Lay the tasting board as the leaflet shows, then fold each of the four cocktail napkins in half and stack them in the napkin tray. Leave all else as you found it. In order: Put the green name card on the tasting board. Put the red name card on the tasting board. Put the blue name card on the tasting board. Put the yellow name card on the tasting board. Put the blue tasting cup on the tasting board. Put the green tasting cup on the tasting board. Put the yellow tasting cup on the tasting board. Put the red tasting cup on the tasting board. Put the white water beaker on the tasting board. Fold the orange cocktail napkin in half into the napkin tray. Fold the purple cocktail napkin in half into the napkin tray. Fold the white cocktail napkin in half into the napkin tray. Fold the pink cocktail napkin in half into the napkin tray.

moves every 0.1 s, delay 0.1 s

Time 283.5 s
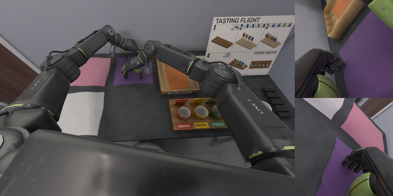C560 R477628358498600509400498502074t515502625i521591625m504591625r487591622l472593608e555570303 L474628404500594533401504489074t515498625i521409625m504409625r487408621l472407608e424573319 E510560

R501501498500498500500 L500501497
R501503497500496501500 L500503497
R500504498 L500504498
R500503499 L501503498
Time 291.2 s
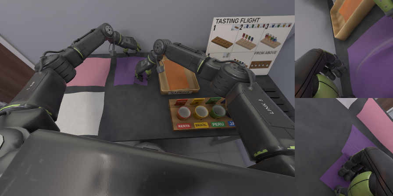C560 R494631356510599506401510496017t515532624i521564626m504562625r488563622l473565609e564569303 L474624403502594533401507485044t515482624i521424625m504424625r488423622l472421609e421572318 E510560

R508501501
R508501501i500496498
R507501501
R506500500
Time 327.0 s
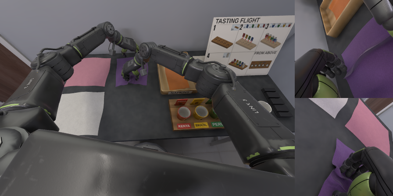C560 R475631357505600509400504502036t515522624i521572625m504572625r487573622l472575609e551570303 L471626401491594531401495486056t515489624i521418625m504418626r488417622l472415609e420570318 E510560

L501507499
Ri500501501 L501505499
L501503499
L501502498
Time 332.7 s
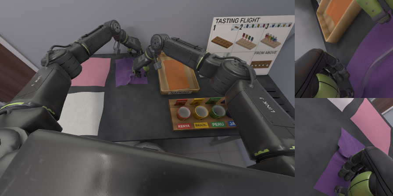C560 R491626358510599510401511496015t515532625i521562625m504562625r487563622l472565609e562566304 L478626402490594532401492492018t515469624i521437625m504437625r488436622l472434609e427570320 E510560

R500507498 L501505498
R501505498 L501504498
R501504498 L501503498
hold
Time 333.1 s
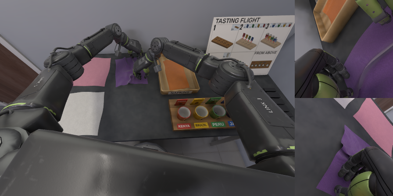C560 R491629358510599510401510496015t515532625i521562625m504562625r487563622l472565609e561568303 L478629402490594532401492492018t515469624i521437625m504437625r488436622l472434609e428571320 E510560

hold
hold
R503500500 L501500498
R504502501 L501502498
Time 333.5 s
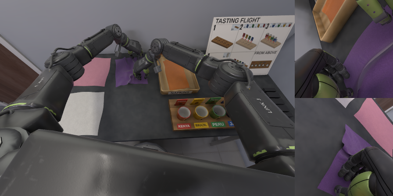C560 R491630358510599510401511496015t515532625i521562625m504562625r487563622l472565609e561568303 L478630402490594532401492492018t515469624i521437625m504437625r488436622l472434609e428571320 E510560

R503502500 L502502498
R501501499 L502501498
R503501499 L502500498
R505500499 L504500498i500499501
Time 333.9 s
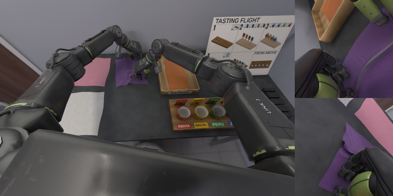C560 R491631359510599510401510496015t515532625i521562625m504562625r487563622l472565609e561569303 L478630402490594532401492492018t515469624i521438625m504437625r488436622l472434609e429572320 E510560

R507500499 L506499498
R507501499 L506499498
R507501499 L506499498i500496501
R508501499i501497500 L505499499
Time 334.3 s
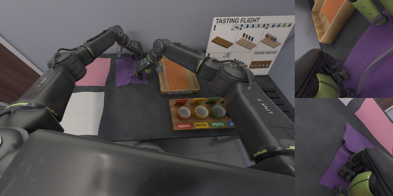C560 R493631359510599510401510496016t515532625i521564626m504562625r487563622l472565609e563569303 L480631402490594532401492492017t515470624i521440625m504437625r488436622l472434609e430572321 E510560

R508501499 L505499499i500495501
R508501499 L505499499
R508501499i500496500 L506499499i501495501
R508502499i500496499 L506499498
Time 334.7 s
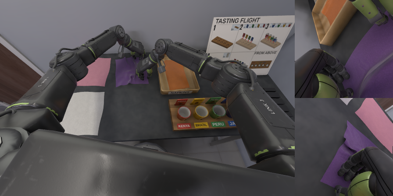C560 R495630359509599510401510496016t515532625i522564626m504562625r487563622l472565609e565569303 L482630402490594532401492492018t515470624i521438625m504437625r488436622l472434609e432572321 E510560

R507502499i499496499 L505500498
R508502499i499495499 L504500499i500496501
Ri499497499 L503500499
Ri500497499 Li500495502
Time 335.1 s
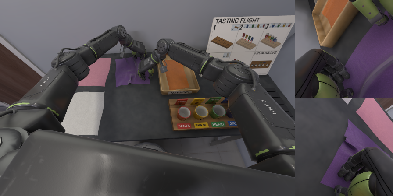C560 R497631359509599510401510496015t515532625i521561626m504562625r487563622l472565609e566569303 L484630402490594532401492492018t515470624i521438625m504437625r488436622l472434609e433572321 E510560

hold
Li501494502
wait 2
R504500499i500500499 L503500498i500493501
R506500499 L505500498
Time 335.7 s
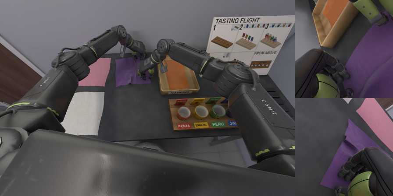C560 R498631359510599510401510496015t515532625i521560625m504562625r487563622l472565609e566569303 L484630402490594532401492492018t515470624i521438625m504437625r488436622l472434609e433572321 E510560

R507500499 L506500498i500493501
R506500499i500500501 L505500499
R506500499i500500501 L505500498
R507500499 L506500498i501493502
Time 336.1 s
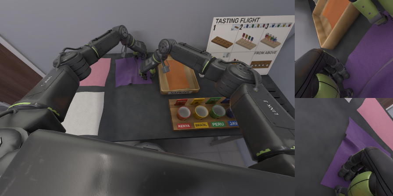C560 R499631359510599510401510496016t515532625i521562625m504562625r487563622l472565609e568569302 L486630402490594532401492492019t515470624i521436625m504437625r488436622l472434609e434572322 E510560

R507501499 L506500498
R507501499 L506500499
R508501499 L506500499
R507501499 L506500498
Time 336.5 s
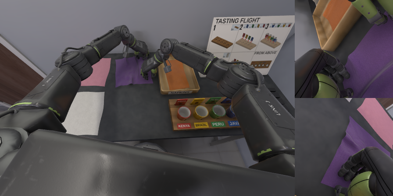C560 R502631359510599510401510496016t515532625i521563626m504562625r487563622l472565609e570569302 L488630403490594532401492492018t515470624i521437626m504437625r488436622l472434609e436572322 E510560

R507501499 L506501498i500494501
R507501499i500497499 L506501498
L504500498
hold
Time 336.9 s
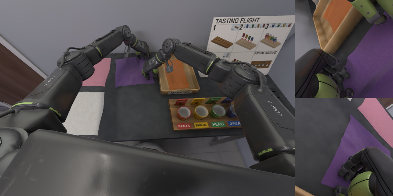C560 R503631359510599510401510496016t515532625i521562625m504562625r487563622l472565609e571569302 L490630402490594532401492492018t515470624i521437625m504437625r488436622l472434609e437572322 E510560

hold
hold
L502500499i501493501
L504500499
L505500499
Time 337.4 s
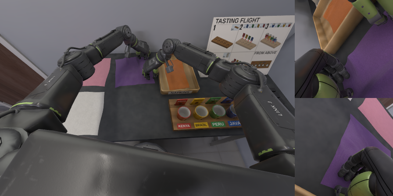C560 R503631359510599510401510496015t515532625i521562625m504562625r487563622l472565609e571569302 L490630403490594532401492492018t515470624i521437625m504437625r488436622l472434609e438572322 E510560

L505500499
L505500498
L505500498
L504500498i500494502
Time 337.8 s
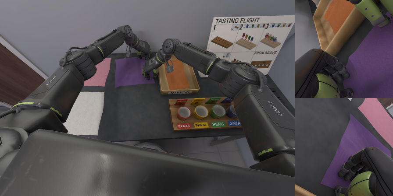C560 R503631359510599510401510496015t515532625i521562625m504562625r487563622l472565609e571569302 L492630403490594532401492492019t515470624i521436625m504437625r488436622l472434609e439571322 E510560

L503500498
hold
L502500499
hold
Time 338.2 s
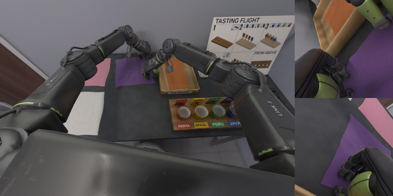C560 R503631359510599510401510496015t515532625i521562625m504562625r487563622l472565609e571569302 L492630403490594532401492492018t515470624i521437626m504437625r488436622l472434609e440571322 E510560

hold
R502497499 L501497498
R501493499t500494500i499505500m500506500r500506500l500506500 L501494498
R499489499t500492500i500509501m500508501r500508500l500508500 L499491499
